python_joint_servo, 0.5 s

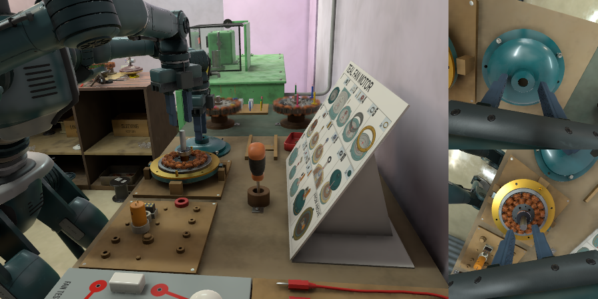R joints 108 6 -98 95 -73 83 -50, 386 51 150, 0 0 -100, 70 72 0, 30. L joints 85 62 -93 120 84 -85 58, 388 250 47, 0 0 -100, 0 100 0, 54. Torso joints 333. Base. Camera 616 -747 386, -15 92 -36, 99 14 -5
right.servo_j([1.880, 0.113, -1.717, 1.655, -1.271, 1.444, -0.873])
right.gripper.move(0.030)
left.servo_j([1.478, 1.083, -1.616, 2.089, 1.471, -1.478, 1.012])
left.gripper.move(0.054)
torso.move(0.333)
base.move(0.000, 0.000, 0.000)

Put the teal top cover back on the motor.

right.servo_j([1.947, 0.291, -1.717, 1.554, -1.212, 1.547, -0.934])
right.gripper.move(0.050)
left.servo_j([1.454, 1.082, -1.628, 2.083, 1.445, -1.452, 1.010])
